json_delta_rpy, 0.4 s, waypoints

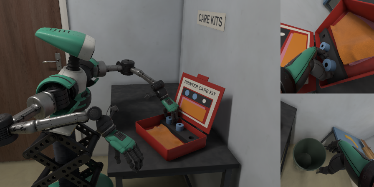R 428 -467 160, 8 -2 -100, 94 -34 9, 70, tips 15 4 125, 21 89 125, 4 90 126, -12 90 122, -28 92 108. L 609 75 51, 14 13 -98, -66 75 0, 37, tips 14 -13 125, 24 -66 125, 6 -64 125, -10 -43 56, -22 -42 51. Base. Camera 532 -1169 716, -8 93 -37, 100 8 0

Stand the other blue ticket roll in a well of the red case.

{"right": {"position": {"x": 0.1, "y": -0.1, "z": 0.1}, "thumb": {"thumb_x": 0.1, "thumb_y": 0.1, "thumb_z": 0.0}, "middle": {"middle_x": 0.0, "middle_y": 0.2, "middle_z": 0.0}, "ring": {"ring_x": 0.0, "ring_y": 0.2, "ring_z": 0.0}, "little": {"little_x": 0.1, "little_y": 0.2, "little_z": 0.0}}, "left": {"position": {"x": -1.3, "y": -0.4, "z": 17.1}, "rotation": {"roll": 0.1, "pitch": 0.0, "yaw": 0.0}, "grip": 0.53, "thumb": {"thumb_x": 0.9, "thumb_y": 5.9, "thumb_z": -1.1}, "index": {"index_x": -0.1, "index_y": -10.6, "index_z": -0.1}, "middle": {"middle_x": 0.0, "middle_y": -11.3, "middle_z": -1.0}, "ring": {"ring_x": 0.0, "ring_y": 1.0, "ring_z": 2.0}, "little": {"little_x": 0.0, "little_y": 1.0, "little_z": 1.0}}}
